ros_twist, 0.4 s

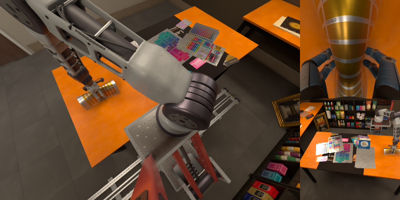R 706 265 29, 0 0 -100, -100 0 0, 74, tips 18 -48 147, 18 42 147, -18 43 147, -18 -43 147. Base. Camera 190 156 725, 32 -23 -92, -59 -81 0

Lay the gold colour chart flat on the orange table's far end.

twist: {linear: {x: 0.000, y: 0.000, z: 0.009}, angular: {x: 0.00, y: 0.00, z: 0.00}}
gripper: {position: 0.126}
thumb: {thumb_x: 0.000, thumb_y: -0.114, thumb_z: -0.040}
index: {index_x: 0.000, index_y: 0.130, index_z: -0.039}
middle: {middle_x: 0.000, middle_y: 0.145, middle_z: -0.047}
ring: {ring_x: 0.000, ring_y: -0.140, ring_z: -0.044}
cmd_vel: {linear: {x: 0.000, y: 0.000}, angular: {z: 0.000}}
